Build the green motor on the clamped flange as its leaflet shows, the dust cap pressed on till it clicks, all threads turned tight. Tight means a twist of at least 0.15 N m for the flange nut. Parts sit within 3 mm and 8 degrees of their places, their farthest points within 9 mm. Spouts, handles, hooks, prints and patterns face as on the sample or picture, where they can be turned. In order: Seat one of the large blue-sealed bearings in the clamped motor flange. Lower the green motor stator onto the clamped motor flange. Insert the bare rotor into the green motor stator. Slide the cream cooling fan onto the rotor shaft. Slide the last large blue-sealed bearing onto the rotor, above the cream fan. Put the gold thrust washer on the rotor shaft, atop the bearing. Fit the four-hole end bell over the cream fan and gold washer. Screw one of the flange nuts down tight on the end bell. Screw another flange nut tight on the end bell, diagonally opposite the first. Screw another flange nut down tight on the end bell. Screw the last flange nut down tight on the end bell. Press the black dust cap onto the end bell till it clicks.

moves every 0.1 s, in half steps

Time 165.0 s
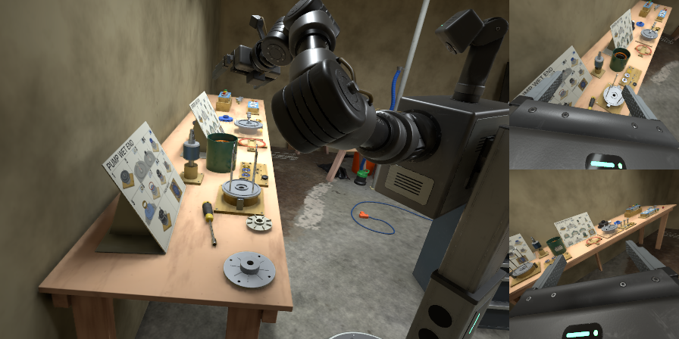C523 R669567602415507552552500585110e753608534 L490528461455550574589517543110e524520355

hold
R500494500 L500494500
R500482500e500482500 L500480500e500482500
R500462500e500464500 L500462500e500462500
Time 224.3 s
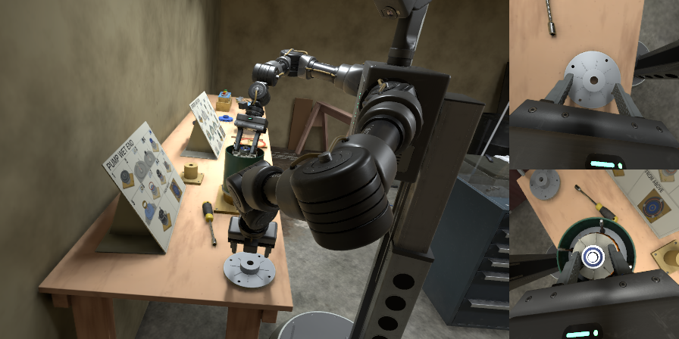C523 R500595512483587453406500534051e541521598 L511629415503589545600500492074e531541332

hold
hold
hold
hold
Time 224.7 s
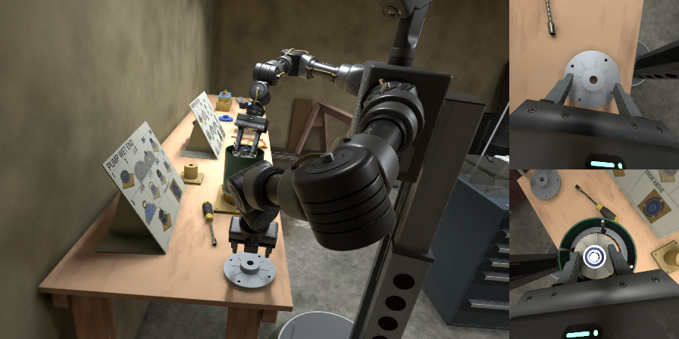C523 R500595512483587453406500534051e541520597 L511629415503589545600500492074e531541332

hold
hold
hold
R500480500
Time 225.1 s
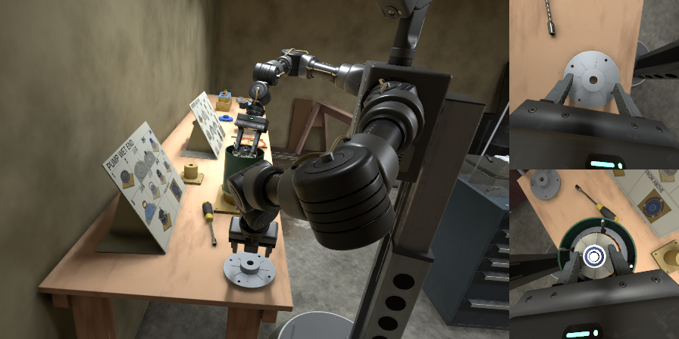C523 R500595512483587453406500534051e541520597 L511629415503589545600500492074e531541332

R498460502
R499442513500506502500
R503444526500512500500
R505456554500522500500e538468537
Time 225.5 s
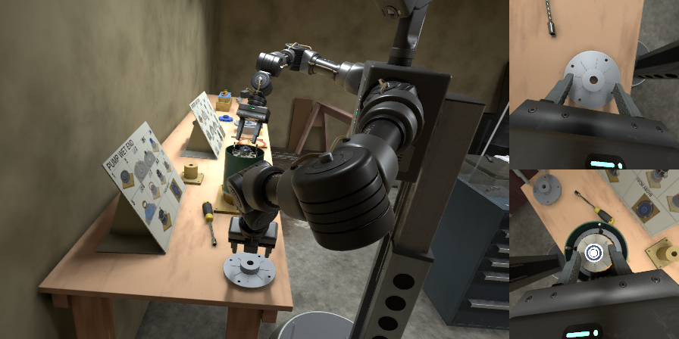C523 R500585515480587454408500539051e543515599 L511629415503589546600500492074e531541332

R505478581500528500500e555480556
R505506603500532500500
R505528613500534500500
R505544613500536500500
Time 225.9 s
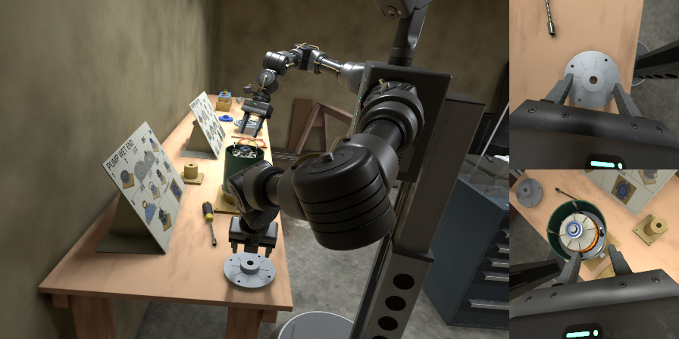C523 R501586534471587459418500557051e554514610 L511629415503589545600500492074e531541332

R505554611500538500500
R506564607500538500500
R505570603500536500500e562542544
R504576599500536500500
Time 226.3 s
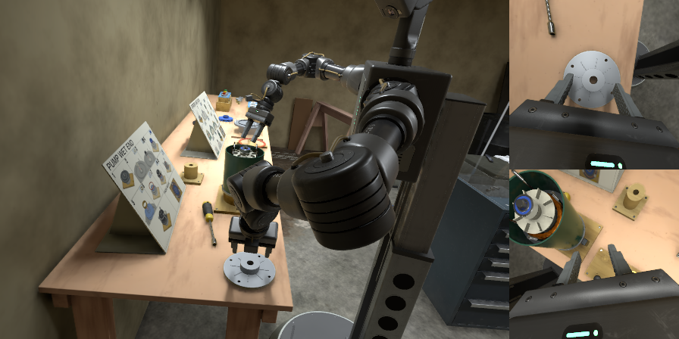C523 R503598554462587467434500575051e567522620 L511629415503589545600500492074e531541332

R504580599500538500500
R505582595500538500500
R505582593500538500500
R507580593500536500500
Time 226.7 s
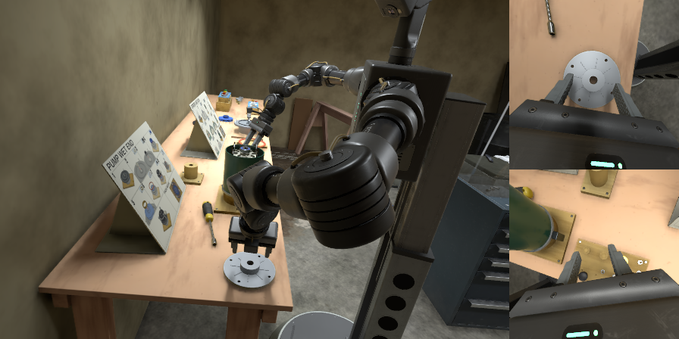C523 R503613571456587477454500589051e577531626 L511629415503589545600500492074e531541332

R506578589502534500500
R506568580502530500500
R504558569500528502500
R502542551500522502500
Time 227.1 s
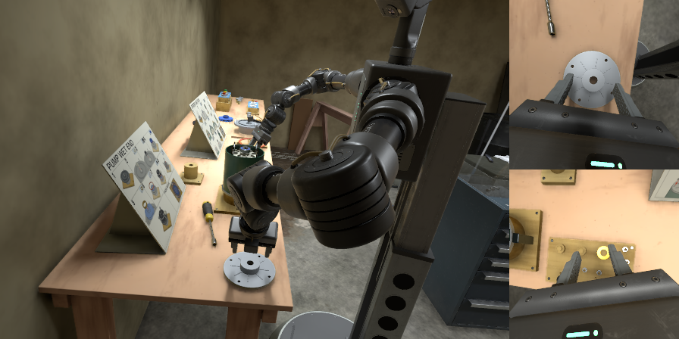C523 R505626586452587486472500596051e584538628 L511629415503589545600500492074e531541332

R503530536500514500500
R502514518500508500500
hold
R498500500
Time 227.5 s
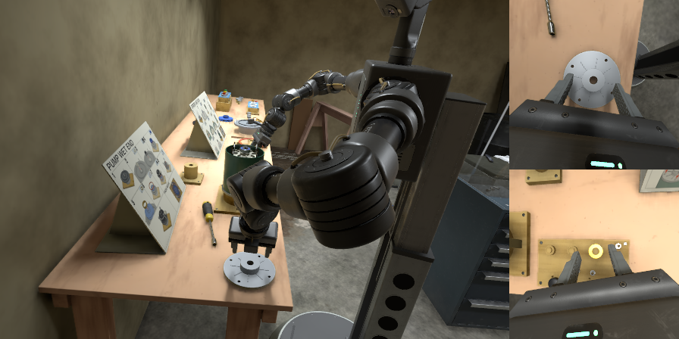C523 R505628589451587489477500597051e586540628 L511629415503589545600500492074e531541332

hold
R500500500
hold
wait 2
R493518497e485502495
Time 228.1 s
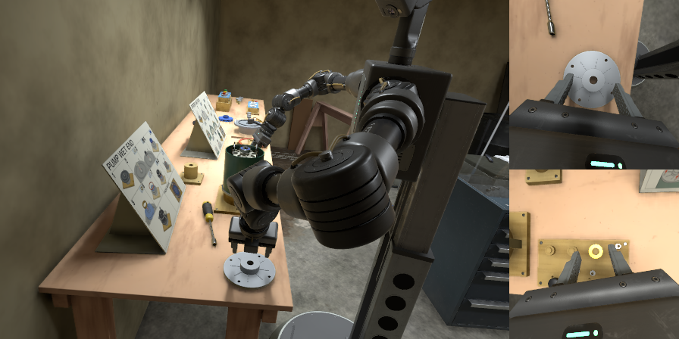C523 R505628589451586489477500597051e586540628 L511629415503589545600500492074e531541332

R487536495e475516489
R484548493e473522487
R487546495e479524488
R493542497e486522491
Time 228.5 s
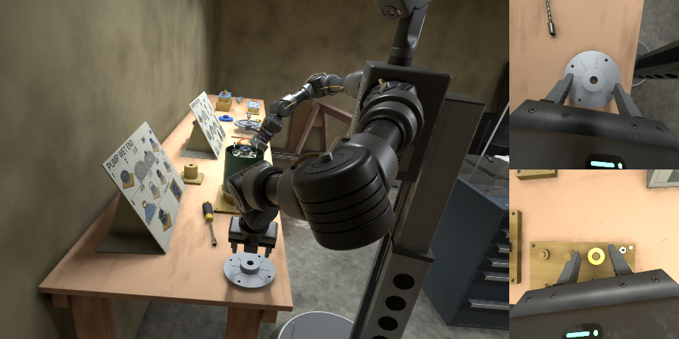C523 R502637588451587488477500597051e582543626 L511629415503589545600500492074e531541332

R498534500e492520493
R502520500e497512496
Re500508498
hold
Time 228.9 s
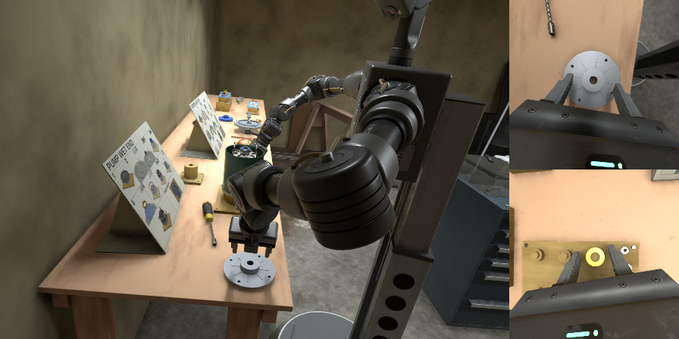C523 R502640588451587489477500597051e581546625 L511629415503589545600500492074e531541332

R500500500500500500479
hold
R500500500
hold
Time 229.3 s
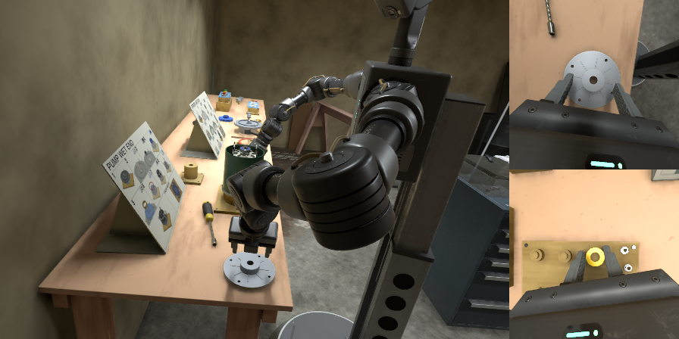C523 R502640588451587489477500597034e581546625 L511629415503589545600500492074e531541332

hold
hold
R500500500500500500495
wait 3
R500480498500498500500
R501460494500496500500
R500434482500488500500
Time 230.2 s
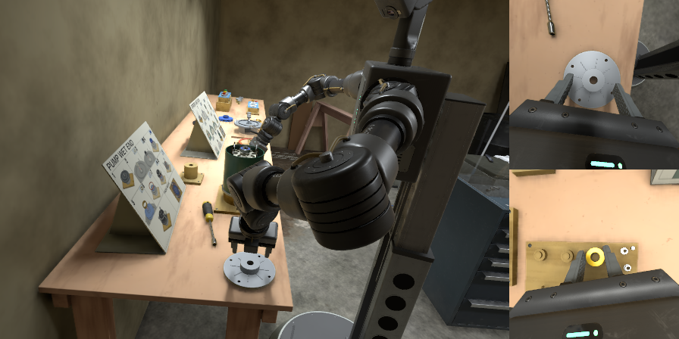C523 R502637588451586488476500597033e582545626 L511629415503589545600500492074e531541332

R501424465500478500500
R499414445500470500500
R497414429500466500500
R497414419500466500500
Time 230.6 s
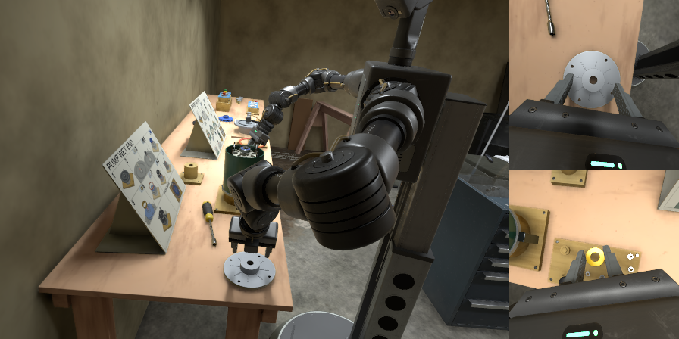C523 R502624581453586482463500593033e581537627 L511629415503589545600500492074e531541332

R497416415500466500500e460446486
R498418411500464498500e453448481
R498420411500464498500e452448477
R499420408500464498500
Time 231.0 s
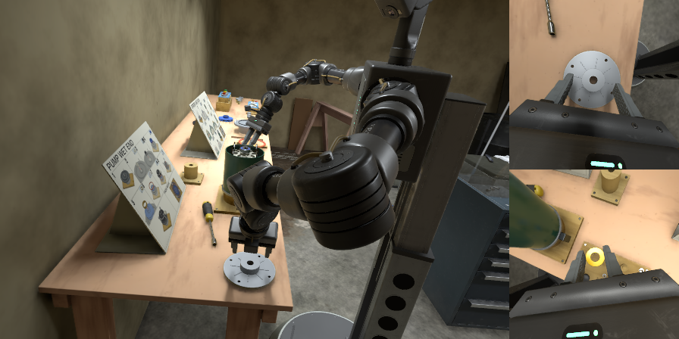C523 R501607563459586470441500581033e573528624 L511629415503589545600500492074e531541332

R499422408500464500500
R499424408500466500500
R499428406500466500500
R498436400500466500500
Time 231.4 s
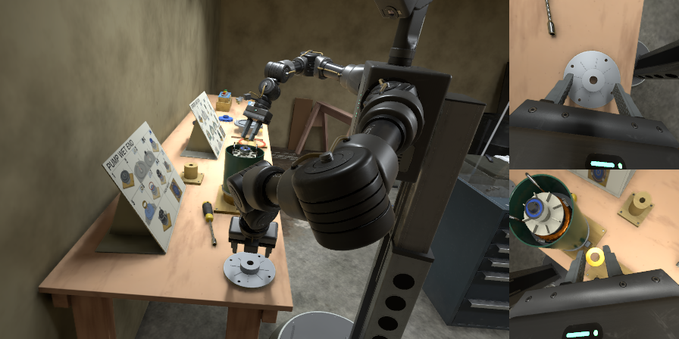C523 R501592546467587462424500565033e563520618 L511629415503589545600500492074e531541332

R499450396500464500500
R498468390500466500500e432472440
R498484392500468500500e431480433
R498498402498472500500e440490439
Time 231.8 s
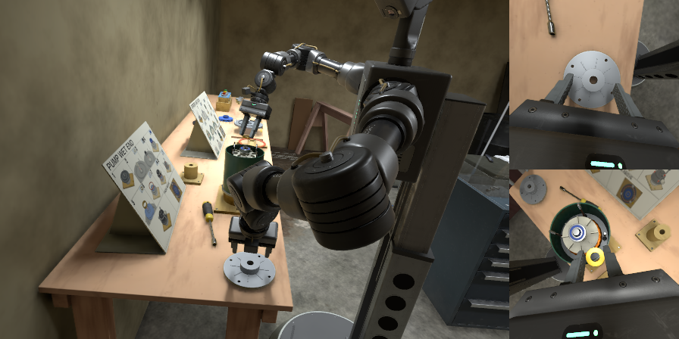C523 R500585526476587457412499547033e550514607 L511629415503589545600500492074e531541332

R501504418498476498500e450500445
R500506443498482500500
R502504459500488500500
R501504477500492500500
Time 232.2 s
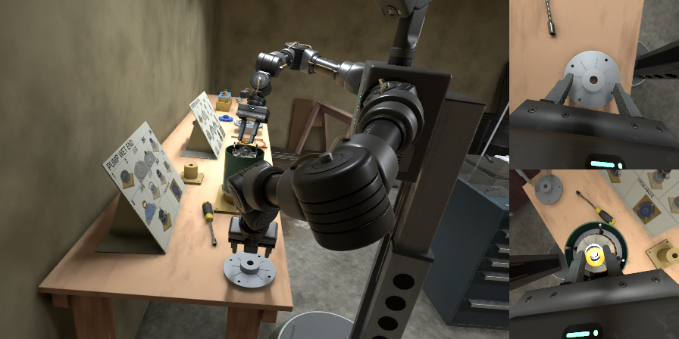C523 R500586513482587453406500535033e543514598 L511629415503589545600500492074e531541332

hold
hold
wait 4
R500500502
hold
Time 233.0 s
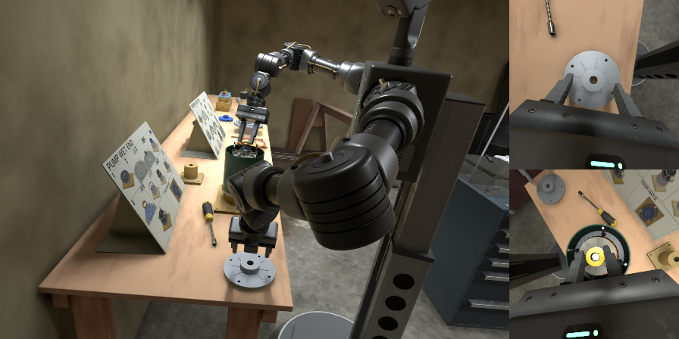C523 R500587512483587453406500534033e542514597 L511629415503589545600500492074e531541332

hold
hold
R500510500
R500520500
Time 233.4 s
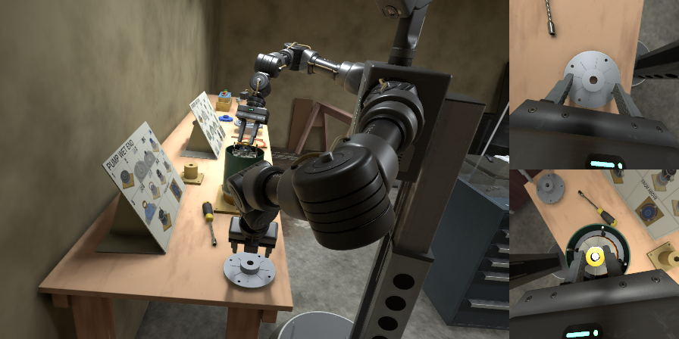C523 R500588512483587453406500534033e542514598 L511629415503589545600500492074e531541332

R500526500
R500522500
R500514500
hold
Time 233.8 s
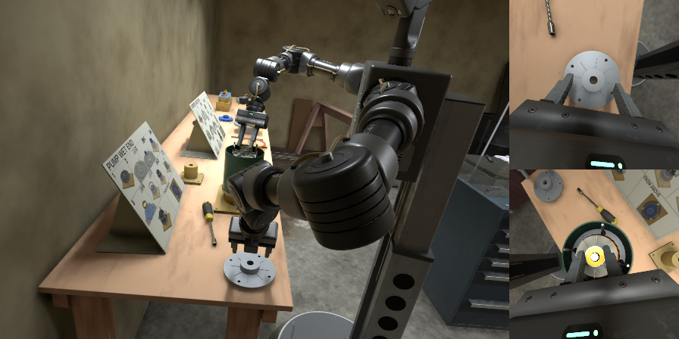C523 R500591512483587453406500534033e541517597 L511629415503589545600500492074e531541332

hold
R500502502500500500511
R500500502
hold
hold
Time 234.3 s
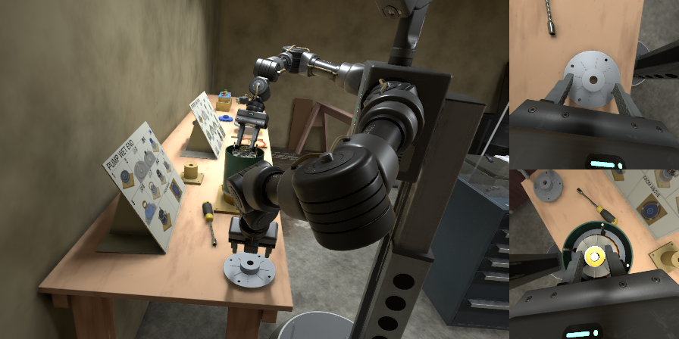C523 R500591512483587453406500534040e541517598 L511629415503589545600500492074e531541332

hold
hold
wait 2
R500478500 L502518510500502500500
R501460504 L504536520
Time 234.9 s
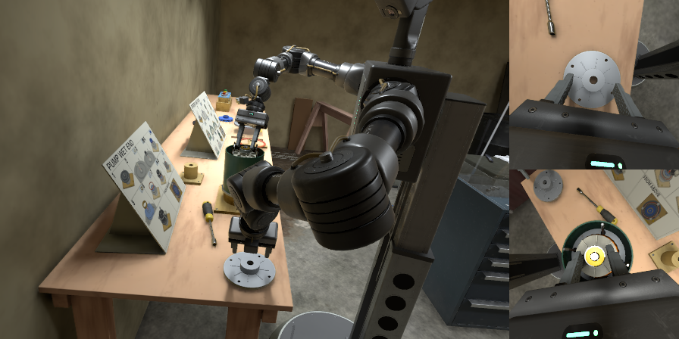C523 R500590512483587453406500534044e541517598 L511630415503589545600500492074e531542332

R500448520504502499500 L504548522
R501456543507504496478 L503546514
R501476571511504496500 L502540508
R503502591513504493500 L501532504498500500468
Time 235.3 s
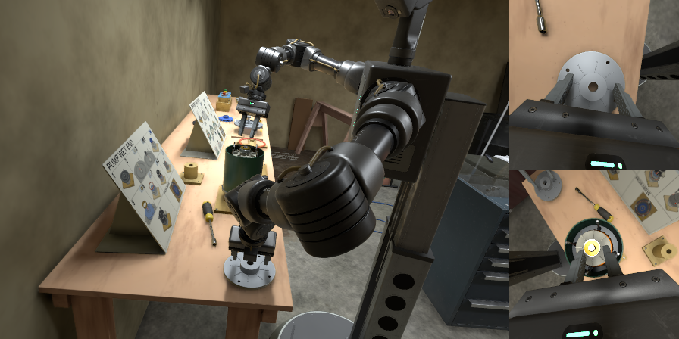C523 R500582519484589457406500535026e545510600 L512639418504589546600500491074e527547335

R504530605513504493500 L500520502
R500546610515506493500e532506534
R501560612517506492500e527512529 L500502500
R500564608517506492500e524516528
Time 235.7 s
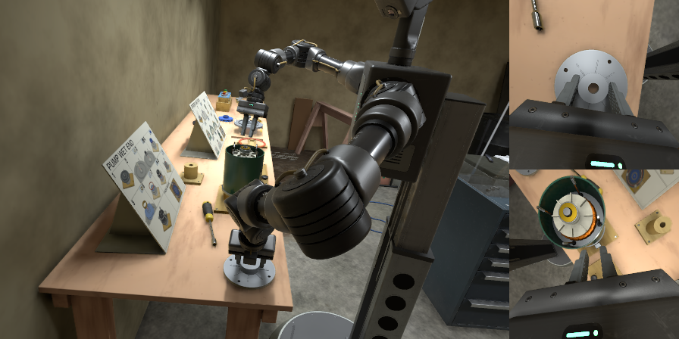C523 R501588536486592464407501538022e551511607 L512641419504589545600500491052e527548336

R501566604517506492500e519520523
R501568604517506494500
R501572604517506494500
R501574604515506493500
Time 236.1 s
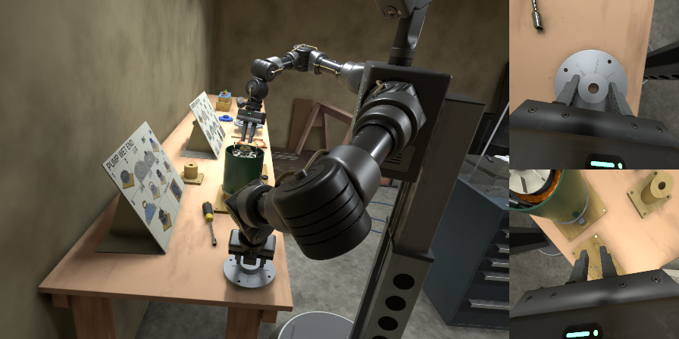C523 R501602559490596476409501542022e555516611 L512641419504589545600500491052e527548336

R501572602515506493500
R503572604517506492500
R503572602517506494500
R503572602517504494500
